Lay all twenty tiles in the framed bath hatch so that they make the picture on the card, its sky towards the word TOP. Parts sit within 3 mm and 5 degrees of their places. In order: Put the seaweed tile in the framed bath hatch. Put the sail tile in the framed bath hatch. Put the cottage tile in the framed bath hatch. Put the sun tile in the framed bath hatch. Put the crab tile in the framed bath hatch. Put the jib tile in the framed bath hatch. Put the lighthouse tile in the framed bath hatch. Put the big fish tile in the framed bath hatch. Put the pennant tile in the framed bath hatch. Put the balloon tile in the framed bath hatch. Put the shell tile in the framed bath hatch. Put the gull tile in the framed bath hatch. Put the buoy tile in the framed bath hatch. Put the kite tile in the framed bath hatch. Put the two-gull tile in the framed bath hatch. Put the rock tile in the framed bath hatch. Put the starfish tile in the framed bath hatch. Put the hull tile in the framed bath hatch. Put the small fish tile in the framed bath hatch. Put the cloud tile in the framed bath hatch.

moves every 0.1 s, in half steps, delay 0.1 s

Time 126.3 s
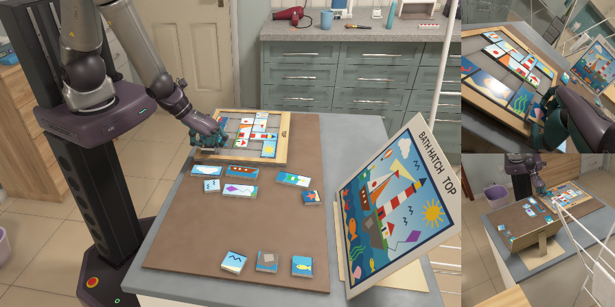C536 R474637448500600500598500481023t516521607i517572608m506545562r490543556l478542551e428502431

R498512499
hold
hold
R497500501
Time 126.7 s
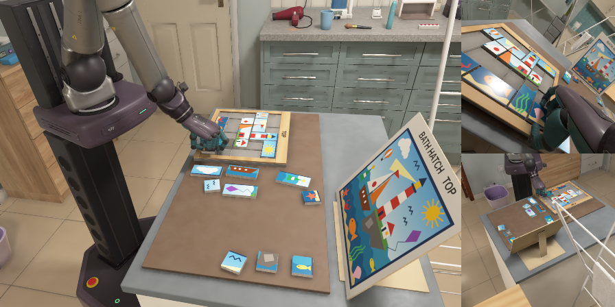C536 R475639448500600500598500481023t516521606i517572608m506545562r490543556l478542551e429504430

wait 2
R497498501t501505499i501495499
Rt500499500i500499500
R497496501t500498500i500502500
R497494501t498496500i500504499
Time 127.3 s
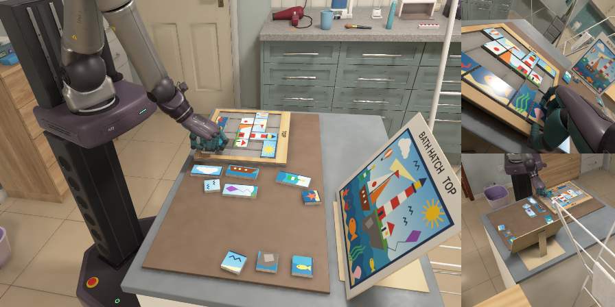C536 R474639448500600500598500481025t517520607i517573608m506545562r490543556l478542551e429504430

R497484501t498491505i498510506m500499503r500499502l500499502
R498476496t499492507m500499506r500496503l500499504
R502464482501494498500t500495505r500499505l500499503
R506460463501486498500m500500506r500499504l501499505
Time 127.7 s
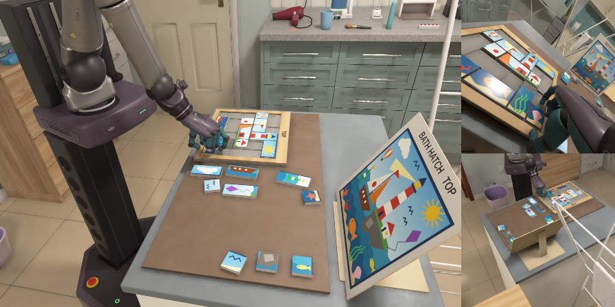C536 R475636448500600500598500481038t515511613i515583614m506544568r490540559l478540554e425501432

R511460435500474500500m500500506
R512466411500466500500r500501504l501499503
R515476392500460500500r500501503
R515484378500454500500m500500501r500500502l500500501
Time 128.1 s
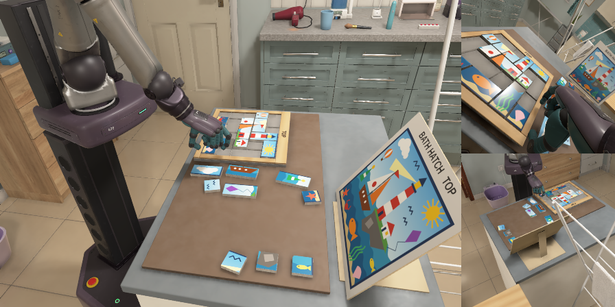C536 R477631437500600501600500498038t515511613i515583614m506544573r490541564l479539559e411500424

R519490365498452499500r500500502l500500501
R522494350498446499500r500499501
R524494337498442499500r500499501
R525496328499440497500
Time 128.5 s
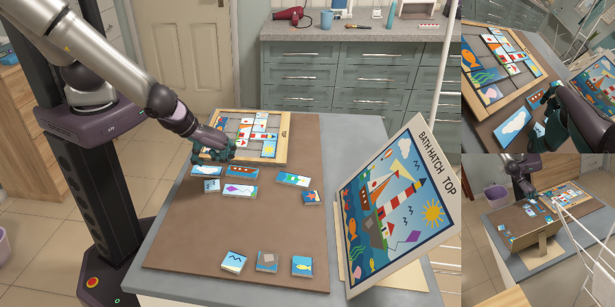C536 R481630415499600500596501527038t515511613i515583614m506544574r490540566l479539559e392517398

R524496325499438497500
R523502327499438497500
R524508330500436500500
R525516331500436500500
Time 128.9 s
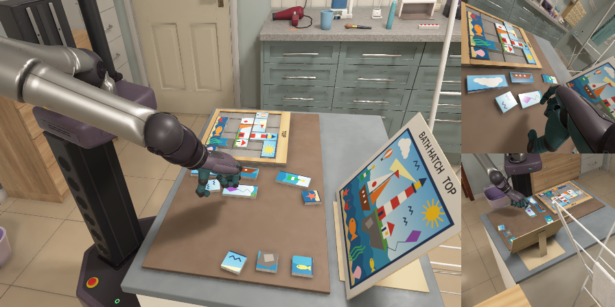C536 R485629391501600500584500554038t515511613i515583614m506544574r490540566l479539559e384538384

R527524335500436500500
R525528345500440500500
R522530360499444502500
R518528389499454502500
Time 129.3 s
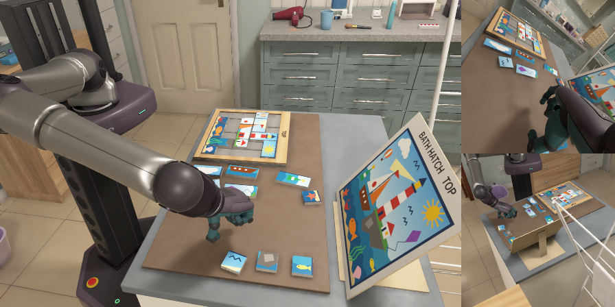C536 R490634361501600500558499581038t515511613i515583614m506544574r490540566l479539559e401562377

R513526420499466502500
R508518452499478502500
hold
hold
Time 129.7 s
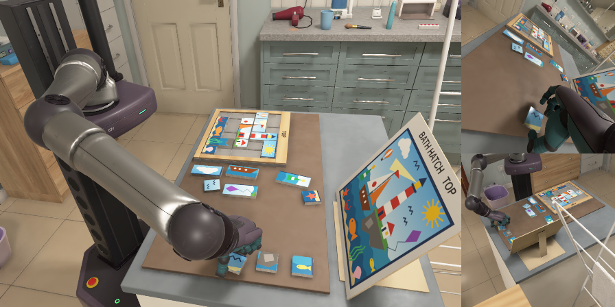C536 R491637351501600501546499589038t515511613i515583614m506544574r490540566l479539559e413569378

hold
hold
hold
R502518501t500502497i501496495
R502536504t501505494i501495493
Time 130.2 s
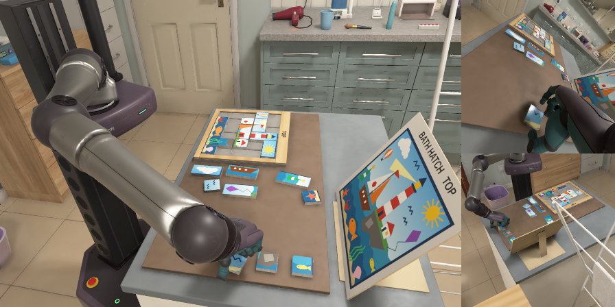C536 R492638350500600500545500589038t515511613i515583614m506544574r490540566l479539559e416570379

R504536505i501495495
R502522504t501504497i501496498
Rt500505499i500496500
Rt500505499i500495500
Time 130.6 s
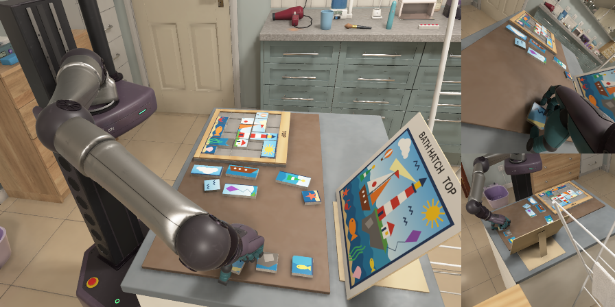C536 R492643351500600500545500589028t516517607i516576608m506544574r490540566l479539559e417573379

Rt501505499i501495500
Rt501502500i501495500
R499498502t500501500i500497499
R499494502t500505499i501494498m500500497r500500497l500500498
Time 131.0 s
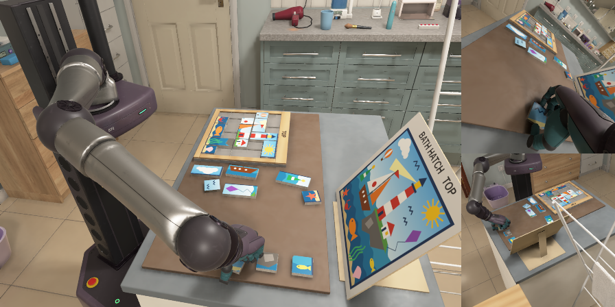C536 R492643351500600500545500589024t517520607i517573608m506544574r490540566l479539559e417573379

R499482502t500509497i501492496l501500497
R499470504500502500500i501492497m500500497r500500497
R504458522500508500500t501510497i502490497m500500497r500500497l501501497
R510454546500514500500m500500497r500500497
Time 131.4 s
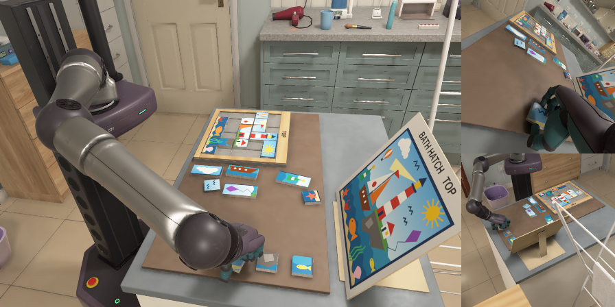C536 R492640351500600500545500589022t516521606i517572607m506544570r490540562l479539557e416570379

R520456584500526500500m500500497r500500497l500500498e436448491
R531460622500536500500i501490497m500500497r500500497l500500498
R538466654501546498500
R542472673501552498500m500500497r500501498l500501498
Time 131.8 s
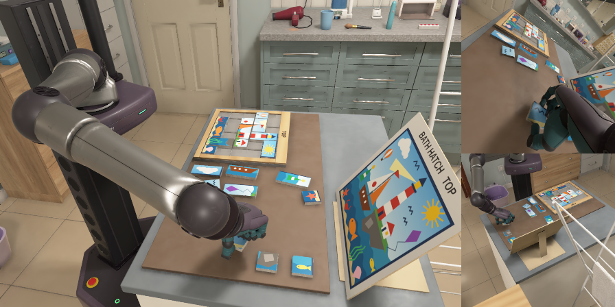C536 R496634364499600500557501582022t517521606i517572608m507544566r490540559l479540553e405561378

R544480685501556498500
R545486690501556498500
R547492691501558498500m500501498r499501499l500501499
R545496690501558498500
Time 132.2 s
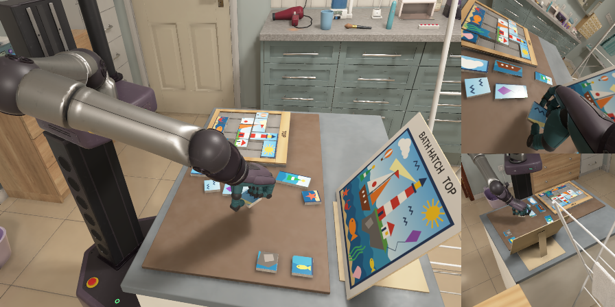C536 R504631392499600499579501561022t517521606i517572608m507544564r491541557l478541552e404544382

R544498687501556498500
R543500682501554498500r500502499
R539498664499548497500
R533496641499544497500
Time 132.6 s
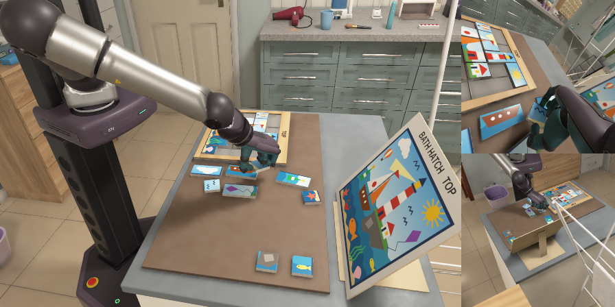C536 R511631421499600500594501535023t517521606i517572608m507545562r490542556l478542551e422522401

R529494624499540497500
R528494611499536497500
R527494606499534497500
R527494603499532497500
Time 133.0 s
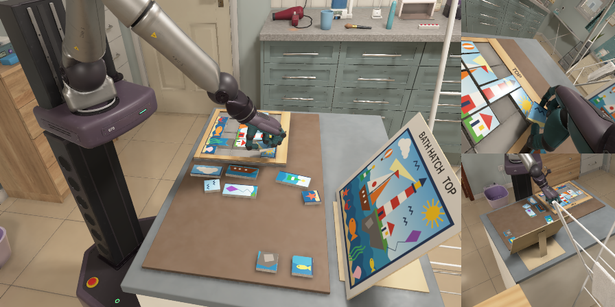C536 R516632441499600500599501514023t517521606i517572608m507545562r490543556l478542551e438509430

R527496603499532497500
R526502605498532499500
R527508606498532499500
R527512603498530499500
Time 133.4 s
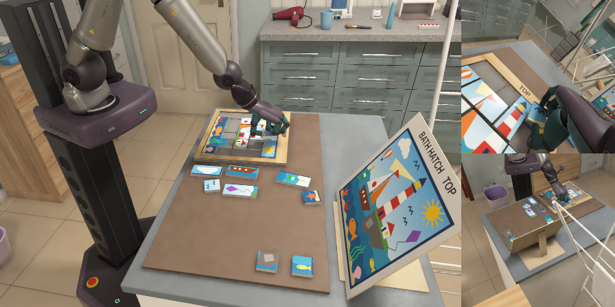C536 R521632457499600501600501496023t517521606i517572608m507545562r490543556l478542551e446507460

R523516588498526499500
R516516569498520499500
R510512543
hold
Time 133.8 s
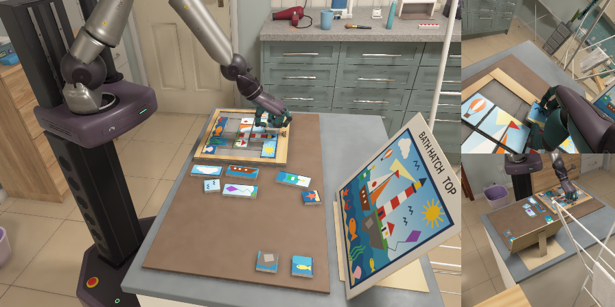C536 R525635471499600500598501482023t517521606i517572608m507545562r490543556l478542551e447511482

R500500507
hold
hold
hold
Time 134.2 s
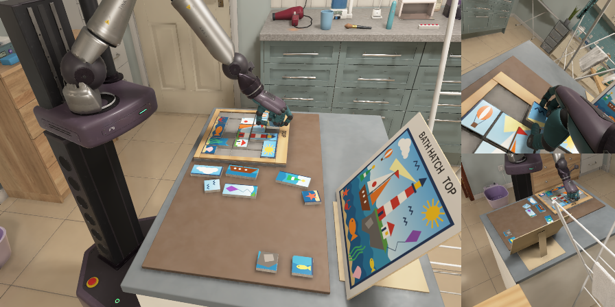C536 R525635473500600500598500481023t517521606i517572608m507545562r490543556l478542551e447511484

hold
hold
R496498499
hold
hold
R497498498
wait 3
R496506499
R494514498t499510497
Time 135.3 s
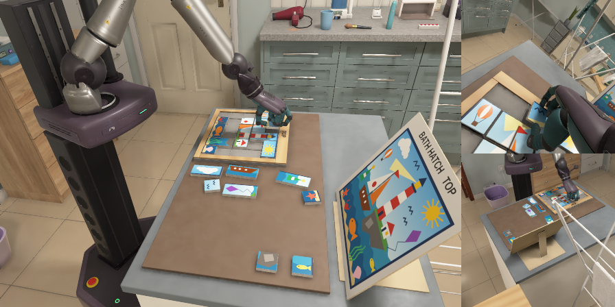C536 R525635472500600500598500481023t517521606i517572608m507545562r490543556l478542551e447511484

R494518498
R496516499
hold
hold
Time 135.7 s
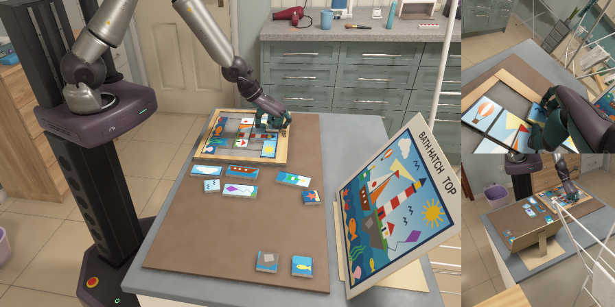C536 R525638472500600500598500481023t516521606i517572608m507545562r490543556l478542551e449513484

hold
hold
Rt501505499i501494498
Rt501500500i500499500
R498496499t500498500i500502500
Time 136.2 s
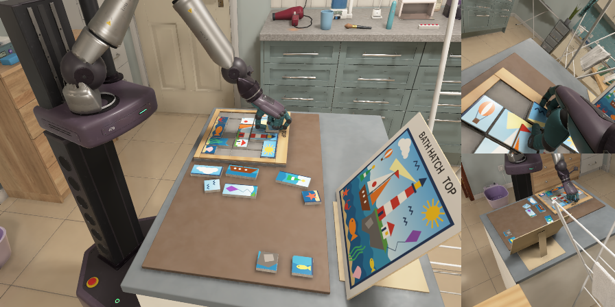C536 R524638472500600500598500481023t516521606i517573608m507545562r490543556l478542551e449513484

R498494499t498496500i500504500
R498484499t498491505i498510506m500499503r500499502l500499501
R498474496501498498500t499491506m500499506r500497503l500499504
R498464482501488498500t500495504i499505504m500500506r500498506l500499503
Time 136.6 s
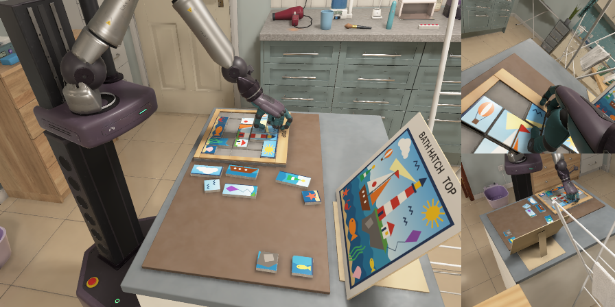C536 R525637472500600500598500481036t514512611i515582613m507544566r490541558l478541553e448512484

R501460462500476500500t501498503m500500506r500499504l501499505
R504466445500466500500m500500505
R507472432500458500500t500500501m500499504r500500502l501499504
R508478428501456498500m500500503r500500502l500500502
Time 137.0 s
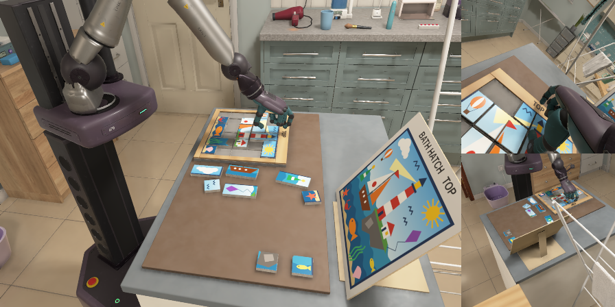C536 R525632465499600500600501497038t515511614i515583614m507544573r490540562l479539558e447508464

R509482426501454498500r500500502
R510488422501450498500r500500502l500500501
R511492416501446498500r500500502e465562288
R511496409501444498500e460580299
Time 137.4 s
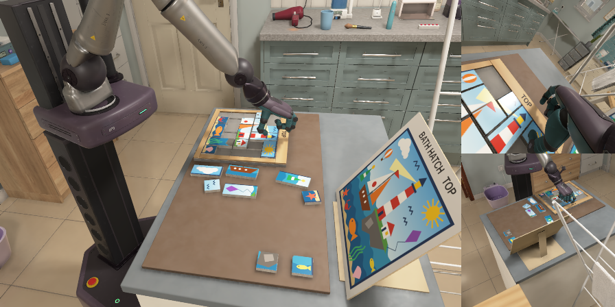C536 R526631455499600499598501519038t515511613i515583614m507544574r490540565l478539559e445510441

R514500401502438497500r500500501e455600310
R516508380504422498500
R518516355504408498500
R517522343504404498500
